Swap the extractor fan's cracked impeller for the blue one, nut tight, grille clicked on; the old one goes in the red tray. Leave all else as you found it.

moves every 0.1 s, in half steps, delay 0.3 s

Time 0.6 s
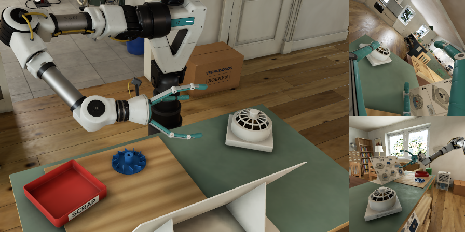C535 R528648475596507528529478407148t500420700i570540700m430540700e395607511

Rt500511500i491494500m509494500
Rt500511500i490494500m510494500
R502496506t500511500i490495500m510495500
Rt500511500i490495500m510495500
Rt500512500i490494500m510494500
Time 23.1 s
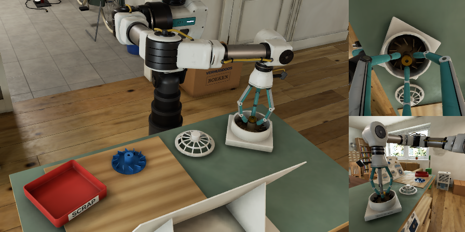C535 R584686518500600500455500411038t500475699i522512699m478513699e502607484

R501498504502636499500
R500498503499636498500
R501498502499634498500
R501498502500634500500
R502498503500634500500
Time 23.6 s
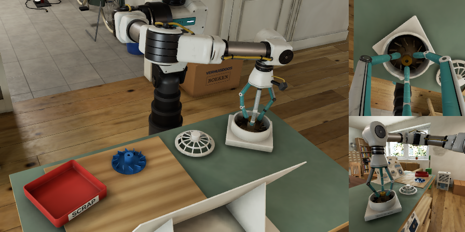C535 R584686518500600500400500494038t500475699i522512699m478513699e502603485

R501498502502634499500e503476508
R500498503502634499500
R500498503500634500500
R500498503500634500500
R502498503500634500500
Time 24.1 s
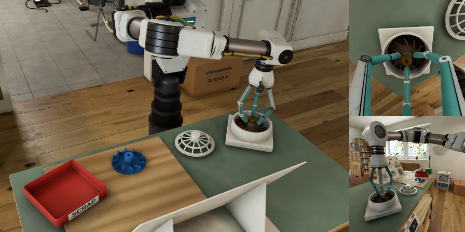C535 R584686518500600500443500582038t500475699i522512699m478513699e502598487

R501500502500628500500
R501498502500590500500
hold
hold
Rt500502500i498499500m502499500
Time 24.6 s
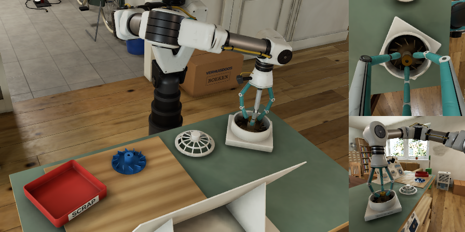C535 R584686518500600500535500594038t500475699i522512699m478513699e503592489

Rt500505500i496498500m504498500
Ri496498500
Rt500504500i496498500m504498500
Rt500504500i496498500m504498500
Rt500504500i496498500m504498500
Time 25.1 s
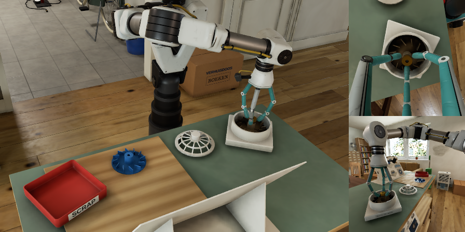C535 R584686518500600500540500592030t500479699i518510699m481511699e503592489

Rt500505500i500500499m499500500
Rt500506498i491495497m508495497
Rt500513495i482490493m518490493
Rt500518492i475485489m525485489
R502498503499494498500t500518493i476485490
R502498503500458500500t500517494m524487490
R502498503500416500500
R502498503500386500500e496522491
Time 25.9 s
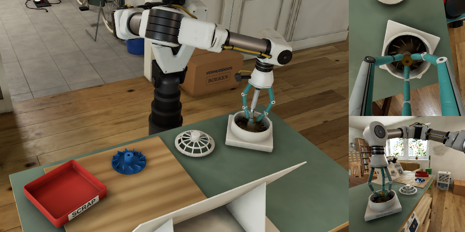C535 R584686518500600500540500592022t500484698i515509699m484509699e503592489

R501498504498376501500
R501496504498374501500
R501498504498374501500
R500498503500372500500
R500498503500372500500
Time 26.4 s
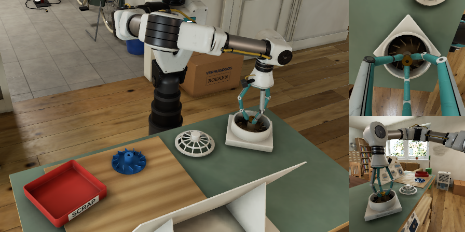C535 R584686518500600500471500596022t500484698i515509699m485509699e503596487

R500498503498372501500
R500498503498374501500
R500498503498374501500
R500498503500374500500
R500498503500374500500e497514495
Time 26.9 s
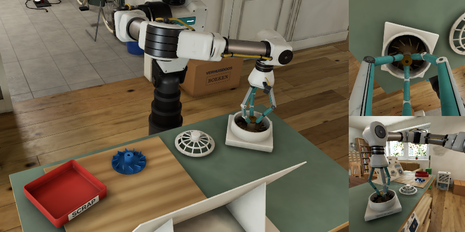C535 R584686518500600500404500530022t500483698i515509699m485509699e502602485

R500498503498374501500
R500498503498372501500
R500498503498372501500i477487490m524489490
R498498501500374500500
R500498500500374500500
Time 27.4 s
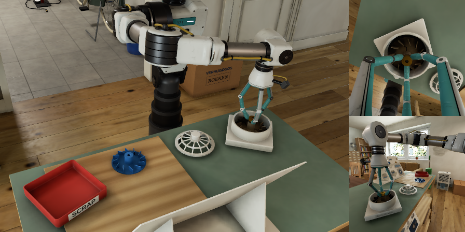C535 R584686518500600500421500438022t500483698i515508699m485509699e502606485

R500498500498374501500
R501498502498372501500
R501498502498372501500
R501496502498374501500
R501496502498374501500e499508498
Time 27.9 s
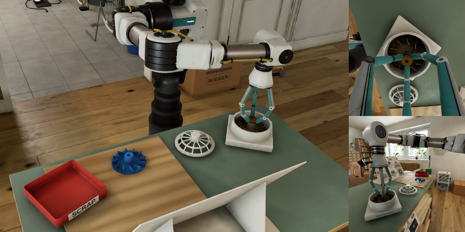C535 R584686518500600500507500400022t500483698i515508699m485509698e502610484

R501498502498374501500
R501498502500374503500
R501498502501380502500
R501498502500416500500
R501498502500458500500
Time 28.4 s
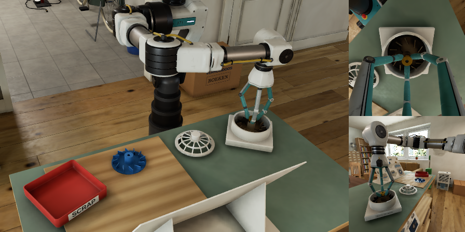C535 R584686518500600499587499450022t500483698i515508699m485509698e502612483

Ri476487490m523487491
hold
hold
Rt500513496i481490493m517490493
Rt500504499i494497498m506497498
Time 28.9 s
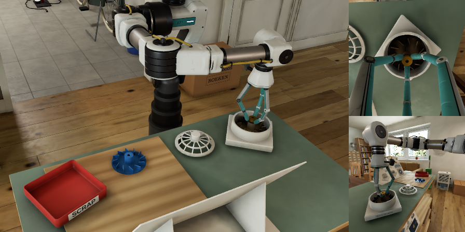C535 R584686518500600500600500495022t500483698i515508699m485509699e502614483

R501498502500502500500t500499500i501500500m499500500
R501498502500504500500t500499500i501501500m499501500
R501498502500512500500t500498500i501501500m499501500
R502498503500526500500t500498500i501501500m498501500
R502498503500562500500t500496500i504503500m496502500
R501498504500598500500t500496500m496502500e498488501
R500498503500624500500t500496500m497501500
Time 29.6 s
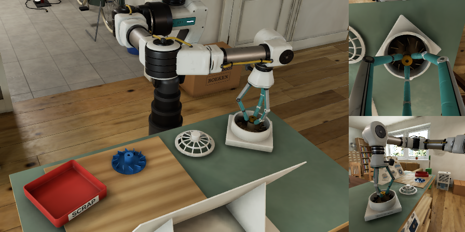C535 R584686518500600500599500490027t500481699i518510699m483511699e502613483

R500498503499632498500
R500498503500634500500
R501498502500634500500t500499501m499500501
R501498502500634500500
R502498503499634498500e500482503
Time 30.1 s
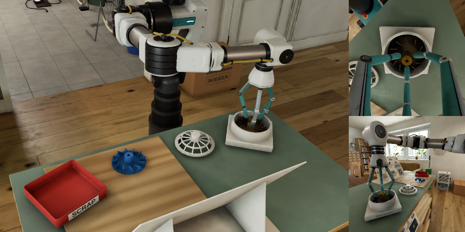C535 R584686518500600500562500422037t500475699i522512699m479512699e502611484

R502498503499634498500
R501498504502634499500
R500498503502634499500
R500498500500636500500
R501498502500634500500
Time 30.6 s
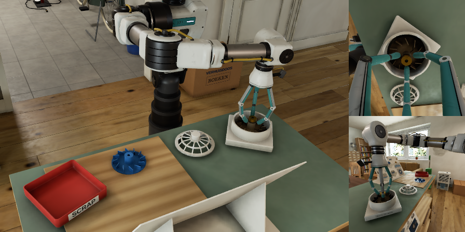C535 R584686518500600499464500407038t500474700i522512699m478512700e502607484

R501498504500634500500e501480504
R501498504499634498500
R501498502499634498500
R502498503500634500500
R501500502502634499500
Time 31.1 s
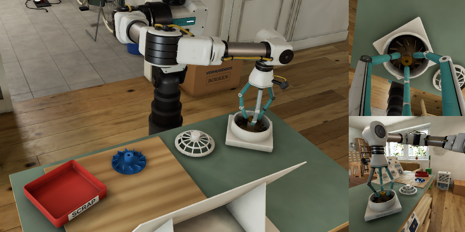C535 R584686518500600500401500483038t500474700i522512699m478512700e502603485

R501500502500636500500e500476507
R500498503500636500500
R500496503500634500500
R501498504500634500500
R501500502500634500500
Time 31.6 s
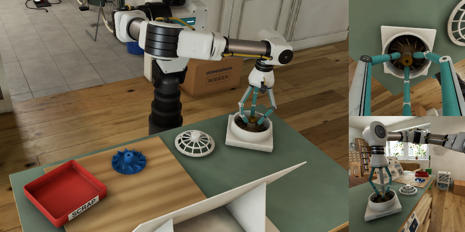C535 R584686518500600500435500576038t500474700i522512699m478512700e502598487

R501498502499626498500e500472510
R501498502499588498500
R501498502500544500500
hold
Rt500503500i498499500m503498500
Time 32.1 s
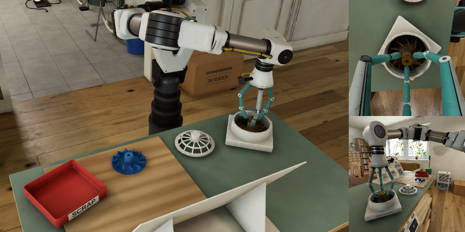C535 R584686518500600499529501596038t500474700i522512699m478512700e503592489

R501498504500500500500t500505500i496498500m505497500
Rt500505500m505497500
Rt500505500i496498500m505497500
Rt500505500i496498500m505497500
Rt500505500i496498500m501500499
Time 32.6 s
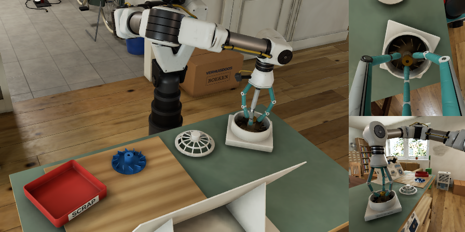C535 R584686518500600500540500592031t500478700i519511699m482510700e503592489

Rt500504499i497498499m506497498
Rt500510496i488493495m515491494
Rt500514494i483490493m520488492
hold
R501498504500494500500t500513496m519490493
R501496504500458500500
R501496504500416500500i483492494
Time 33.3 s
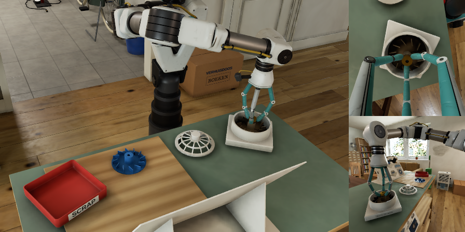C535 R584686518500600500540500592023t500483699i516509699m484508699e503592489

R500496503500386500500t500515495i481490493m522491492
R501498502500376500500t500517495i480488492m525490491
R501498502498374501500t500515495i483488493m523491492
R501496502498372501500t500514496i485489494m521491493
R501496504498372501500t500512496i486489494m520491493
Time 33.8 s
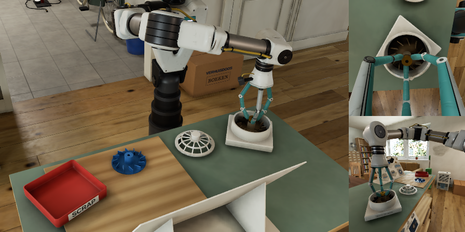C535 R584686518500600500490500600022t500483699i514510699m484508699e502596487

R500498503500372500500
R500498503500374500500e498518494
R500498503498374501500
R500496503498374501500t500515495i483489493m522491492
R500496503498374501500t500517495i481488492m525489491
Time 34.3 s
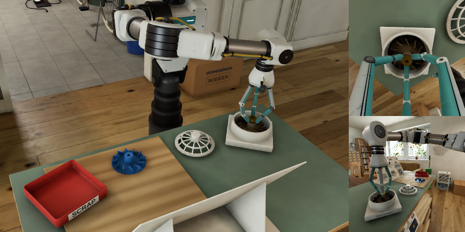C535 R584686518500600500412500548022t500483699i515509699m484508700e502602485

R500498503500374500500t500513496i485490494m520492493
R501498502500372500500t500515495i483489493m522491492
R501498502500372500500t500513496i485490494m519492493
R501498502498374501500
R501498502498374501500e498512497
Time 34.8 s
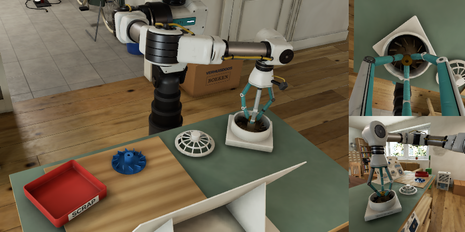C535 R584686518500600500411500454022t500483699i515509699m485508700e502606484

R501496502498374501500
R501496502500372500500t500515495i482489493m522491492
R501498502500372500500t500517494i480488491m524489490
R501498502500374500500t500515495i483489493m522491492
R501496502498374501500t500517495i480488492m524489491
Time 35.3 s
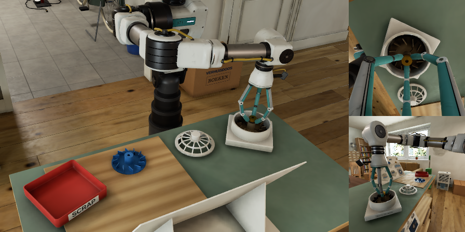C535 R584686518500600500488499401022t500483699i515509699m485508700e502609484

R501496502498374501500t500513496i485490494m519492493
R501498502498372501500t500515495i482489493m521490492e499508498
R501498502500372500500t500517494i480488491m524489490
R501498502500380500500t500515495i482489493m521491492
R501498502500418500500t500514496i483490493m520491493
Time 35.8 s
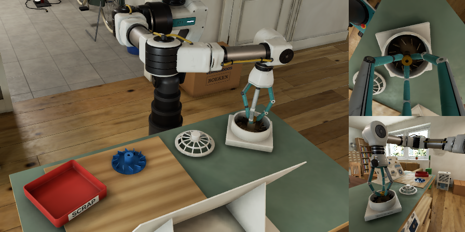C535 R584686518500600500575500434022t500483699i515509699m485508699e502612483

R501496502498458501500t500513496i484490494m519492493
hold
hold
Rm518491493
Rt500509497i487492495m514493495
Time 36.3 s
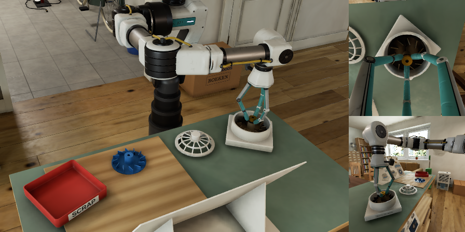C535 R584686518500600500600500495022t500483699i516509699m485509700e502613483

Rt500503499i496497498m505498498
R501498502500502500500t500499500i501500500m499500500
Rt500499500i501501500m499501500
R501498504500504500500t500498500i501501500m499501500
R501498504500512500500t500498500i501501500m498501500
R501498504500526500500t500495500i504502500m495503500
R501498502500562500500
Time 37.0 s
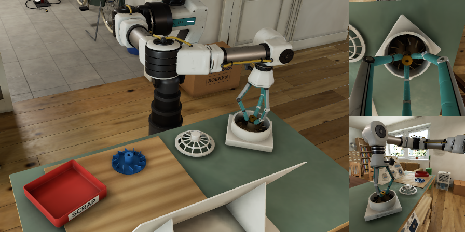C535 R584686518500600500600500494027t500481699i518510699m483510700e502613483

R501498502500598500500
R501498502500624500500t500499500i501501500e498488501
R501498504500632500500
R501498504500634500500
R501500504502634499500
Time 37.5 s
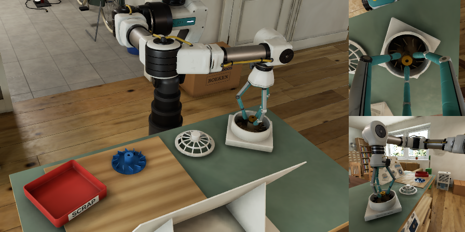C535 R584686518500600500588500453037t500476699i522512699m478513700e502612483

R501500502500634497500
R501498502499634498500e496484501
R501498502500634500500
R501498502500634500500
R500498503500636500500
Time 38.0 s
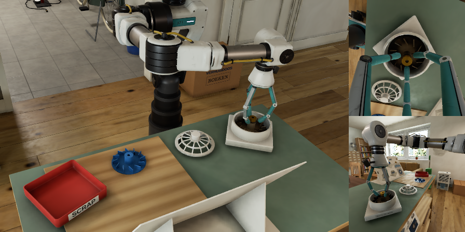C535 R584686518500600500505500400038t500475699i522513699m478513700e502609484

R500498503499636498500
R501498504499634498500e498478504
R502498503502634499500
R501498502502634499500
R501498502500634500500
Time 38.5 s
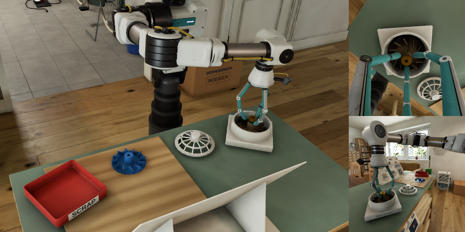C535 R584686518500600500416500445038t500475699i522513699m478513700e502605485

R500498503500634500500
R501498504500634500500
R501498502500634500500e500474507
R501498502500634500500
R501498502500634500500
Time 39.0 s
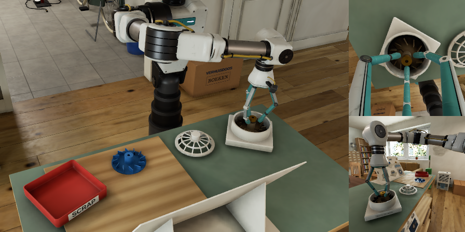C535 R584685518500600500410500543038t500475699i522513699m478513700e502601486

R501498504499634498500
R501498502499636498500
R501498502500628500500
R501498502502588499500
R501498502502544499500
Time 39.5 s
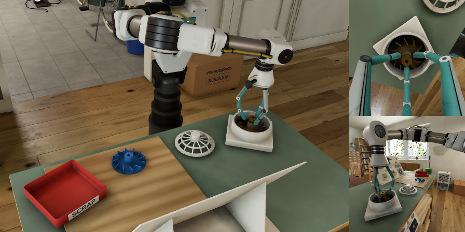C535 R584686518500600499491501600038t500475699i522513699m478513700e502594488

hold
Rt500502500i498499500m503498499
Rt500504500i496498500m505497499
Ri496498500m504497500
Rt500504500i496498500m503498500
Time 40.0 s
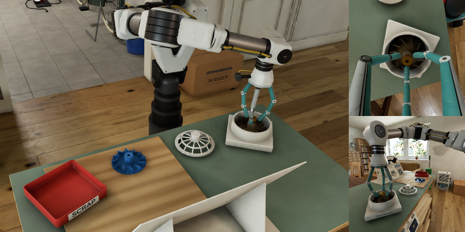C535 R584685518500600500540500592037t500475699i522513699m478513700e502593488

Rt500504500i496498500m503498500
Rt500504500i496498500m504498500
Rt500504500i499500500m500501500
Rt500503499i494497498m506497498
Rt500510496i485491494m515491494
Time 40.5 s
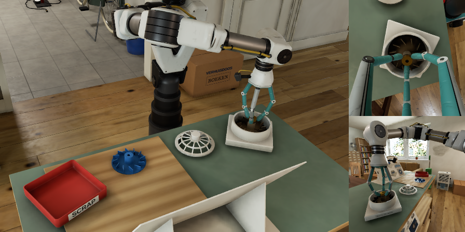C535 R584685518500600500540500592025t500482699i517510700m483510700e502593488

Rt500517493i477486490m524486490
R501498504498494501500t500517494i476486490m524486490
R501498504498458501500
R501498504498416501500
R501498502500386500500
R501498502500376500500i479486491m525488490
R502498503498374501500e499526491
R502498503498372501500
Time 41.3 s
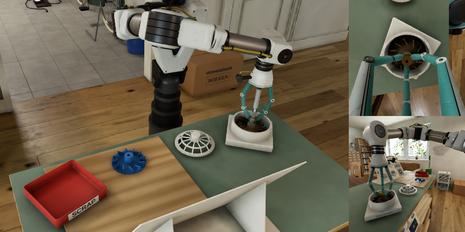C535 R584686518500600500510500600021t500483698i514509699m484508699e502595487

R501498504498372501500
R500498503500374500500
R500498503498374501500e499516496
R500498503498374501500
R500498503498372501500
